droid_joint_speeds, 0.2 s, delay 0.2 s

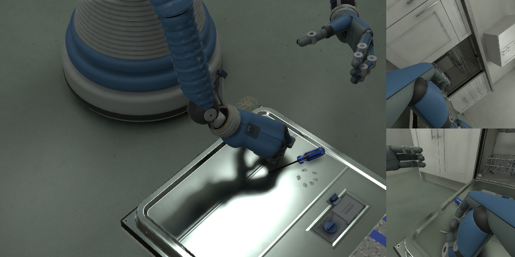R joints 75 6 6 57 -80 35 67, 684 -131 238, -18 46 -87, 94 34 -1, 4, tips 31 53 175, 33 95 177, 11 70 120, -18 64 106. L joints 62 11 9 42 -70 85 102, 696 115 430, -3 -100 1, -99 3 -11, 154, tips 26 17 196, 37 -167 199, 7 -168 200, -22 -169 194. Torso joints 10. Camera 1274 -1078 1507, -46 49 -74, 73 69 0

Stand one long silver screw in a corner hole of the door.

[0.10, 0.03, 0.02, 0.15, 0.05, 0.00, -0.10, 0.96, 0.000, 0.000, 0.000, 0.000, 0.005, 0.000, 0.000, 0.000, 0.000, 0.000, 0.000, 0.000, 0.00, 0.00, 0.00, 0.00, 0.00, 0.00, 0.00, 0.00, 0.000, 0.000, 0.000, 0.000, 0.000, 0.000, 0.000, 0.000, 0.000, 0.000, 0.000, 0.000, 0.000]
